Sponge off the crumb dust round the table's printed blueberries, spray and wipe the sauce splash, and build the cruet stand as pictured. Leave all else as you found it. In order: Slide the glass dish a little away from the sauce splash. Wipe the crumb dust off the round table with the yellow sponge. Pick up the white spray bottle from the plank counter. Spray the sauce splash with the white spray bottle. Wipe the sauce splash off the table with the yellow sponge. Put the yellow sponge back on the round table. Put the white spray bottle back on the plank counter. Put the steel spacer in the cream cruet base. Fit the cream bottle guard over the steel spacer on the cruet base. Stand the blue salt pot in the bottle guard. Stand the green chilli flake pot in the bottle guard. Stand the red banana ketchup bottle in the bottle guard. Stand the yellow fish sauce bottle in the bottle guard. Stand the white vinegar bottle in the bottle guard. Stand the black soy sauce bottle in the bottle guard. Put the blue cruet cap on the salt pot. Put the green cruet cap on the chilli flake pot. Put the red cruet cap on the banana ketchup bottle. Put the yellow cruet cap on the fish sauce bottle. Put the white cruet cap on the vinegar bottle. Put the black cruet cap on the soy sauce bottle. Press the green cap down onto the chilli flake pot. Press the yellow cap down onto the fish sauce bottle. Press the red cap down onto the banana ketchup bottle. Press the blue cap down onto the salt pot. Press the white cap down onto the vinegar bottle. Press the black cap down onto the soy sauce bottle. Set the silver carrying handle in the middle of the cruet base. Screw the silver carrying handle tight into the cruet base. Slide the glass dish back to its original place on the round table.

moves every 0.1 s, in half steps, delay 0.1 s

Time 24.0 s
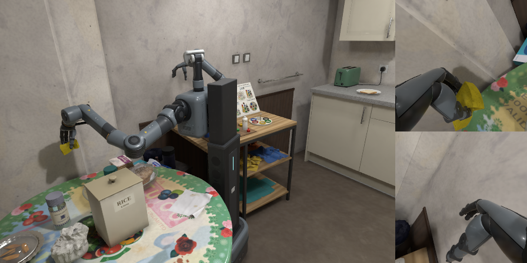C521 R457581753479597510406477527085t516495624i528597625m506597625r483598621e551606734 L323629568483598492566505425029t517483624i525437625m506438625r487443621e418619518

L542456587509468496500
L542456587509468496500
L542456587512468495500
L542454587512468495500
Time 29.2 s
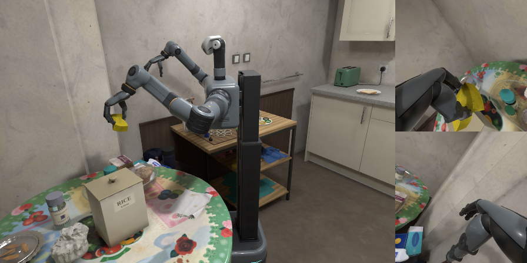C521 R418564694477597496407477470085t516495624i528597625m506597625r483598621e507588730 L402587519493600497593507537029t517483624i525437625m506438625r487443621e496577478

R505498499
hold
hold
R497500501
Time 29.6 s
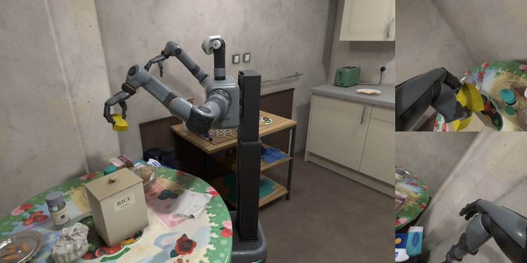C521 R419564693477597496407477470085t516495624i528597625m506597625r483598621e507588730 L403587519493600497593507537029t517483624i525437625m506438625r487443621e496577478

hold
hold
L503518506499498497500
L505548519494496494500
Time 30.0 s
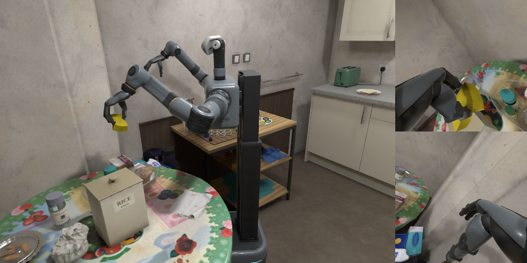C521 R418564693477597496407477470085t516495624i528597625m506597625r483598621e507588730 L403589519494600497593507537029t517483624i525437625m506438625r487443621e496578478

L506576529492496491500
L509594537491494488500
L510602538489492487500
L514606536489492487500
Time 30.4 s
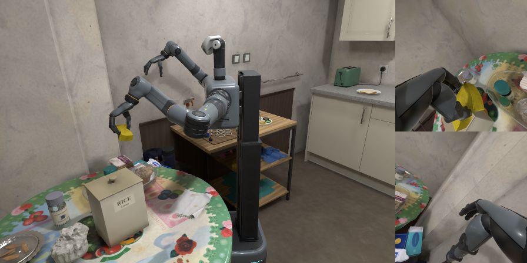C521 R418564693477597496407477470085t516495624i528597625m506597625r483598621e507588730 L405610527504599489591501542029t517483624i525437625m506438625r487443621e490584480

L516604528491492488500
L522606522493488489500
L524604514495482493500
L527606509496480495500
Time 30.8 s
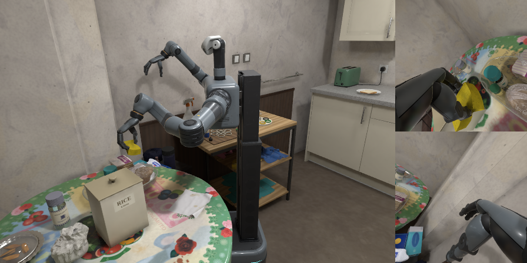C521 R418564693477597496407477470085t516495624i528597625m506597625r483598621e507588730 L410630531511598485587498549029t517483624i525437625m506438625r487443621e486594482

L530606504495480497500e502540508
L534604501495480497500e505538507
L532604500498480496500e505544512
L532606500498478496500e505548515
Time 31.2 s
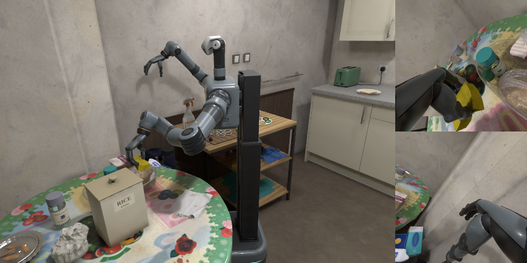C521 R418564693477597496407477470085t516495624i528597625m506597625r483598621e507588730 L418655532517597484577497564029t517483624i525437625m506438625r487443621e487604484

L532604500495478497500
L534604501495480497500
L531602502498482496500
L528600500498484496500
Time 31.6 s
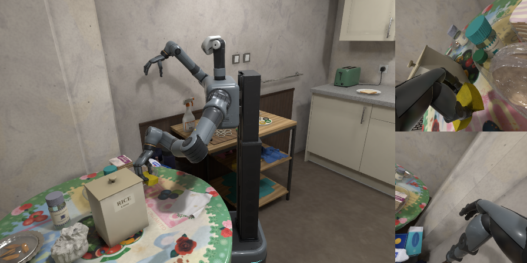C521 R418564693477597496407477470085t516495624i528597625m506597625r483598621e507588730 L424675532521596483568498573029t517483624i525437625m506438625r487443621e489615488

L519586499497488498500e502534520
L507566500e499522513
L500540500e500512507
hold
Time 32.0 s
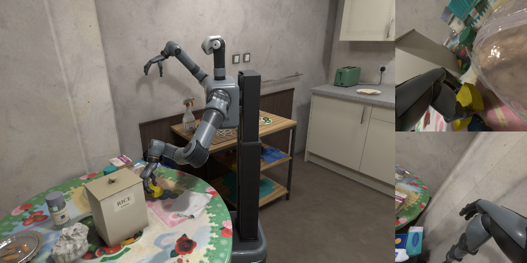C521 R418564693477597496407477470085t516495624i528597625m506597625r483598621e507588730 L426690532523596483564498577029t517483624i525437625m506438625r487443621e489620492

L500502500
hold
hold
L503512502500510500500
L509532505500524500500
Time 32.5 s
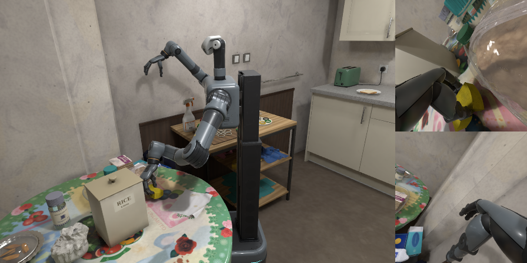C521 R418564693477597496407477470085t516495624i528597625m506597625r483598621e507588730 L427691532523596482566498575029t517483624i525437625m506438625r487443621e489620492

L521538512500528500500
L535530520500522500500
L547516527502512501500
L560508532
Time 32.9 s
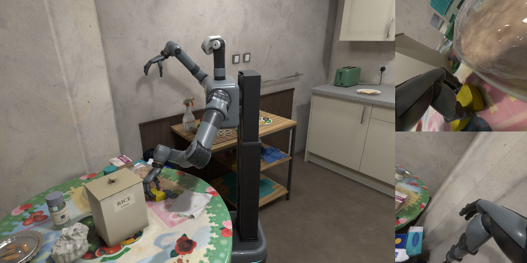C521 R418564693477597496407477470085t516495624i528597625m506597625r483598621e507588730 L431697535519596479577498564029t517483624i525437625m506438625r487443621e493621491

L555504529r500501499e513508501
L538504518
L504504498
L469502478r500501500
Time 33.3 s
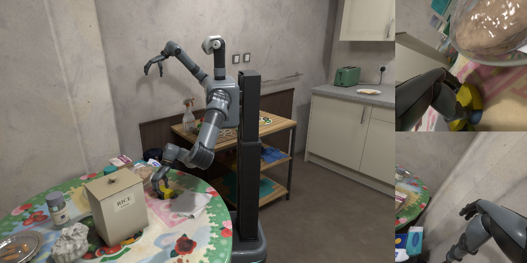C521 R418564693477597496407477470085t516495624i528597625m506597625r483598621e507588730 L440697539519596480577498563029t517483624i525437625m506438625r486442621e495622490

L451500469
L452502475
L475502504r500502499
L505500540
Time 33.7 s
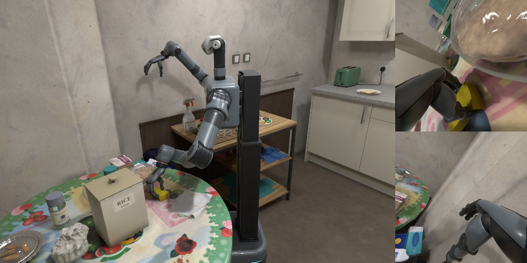C521 R418564693477597496407477470085t516495624i528597625m506597625r483598621e507588730 L432697536520596480577498564030t517484624i525437625m506438625r486441622e492621491

L525502561e485526526
L533502567r500502499
L520502553
L498502524
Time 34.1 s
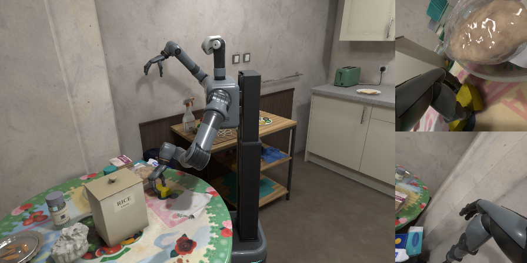C521 R418564693477597496407477470085t516495624i528597625m506597625r483598621e507588730 L436697547519596480577498563029t517484624i525437625m506438625r486441621e490627497

L482502499r500501499
L474500485500500500500
L490500497
L524502523r500501500
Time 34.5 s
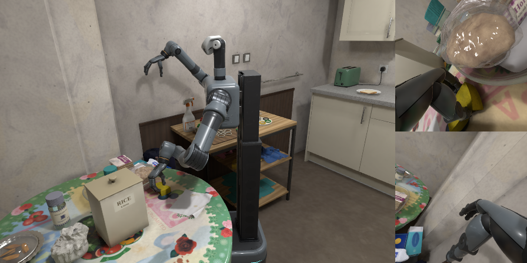C521 R418564693477597496407477470085t516495624i528597625m506597625r483598621e507588730 L433697547519596479577498563030t517484624i525437625m506438625r486440621e488627497

L528502519
L502502489t500492499r500501500
L473502459
L460502445e497470477
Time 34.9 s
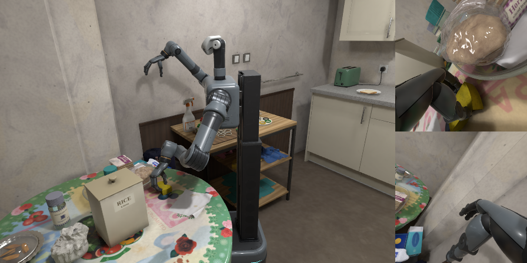C521 R419564694477597496407477470085t516495624i528597625m506597625r483598621e507588730 L434697546519596479577498563030t517484624i525437625m506438625r486439622e490626496

L460490445
L470474452
L479452456500498500500
L487432458500492500500
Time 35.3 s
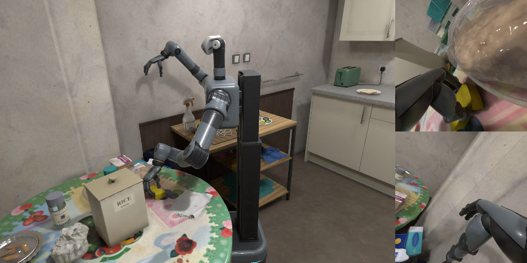C521 R418564693477597496407477470085t516495624i528597625m506597625r483598621e507588730 L427692535520596479577498564030t517484624i525437625m506438625r486439622e490619491

L492432461499490502500
L493444464499488502500
L496466475500490500500
L497486489
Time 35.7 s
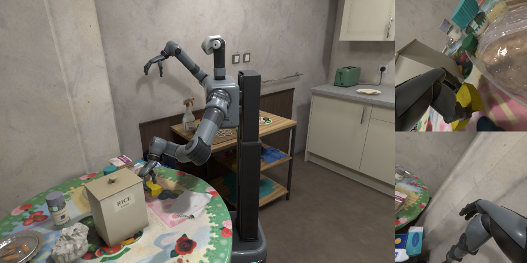C521 R418564693477597496407477470085t516495624i528597625m506597625r483598621e507588730 L426680528521596481572498570030t517484624i525437625m506438625r486439622e492613486

L499498497
hold
hold
R488490505 L495484504500502500500e492490498
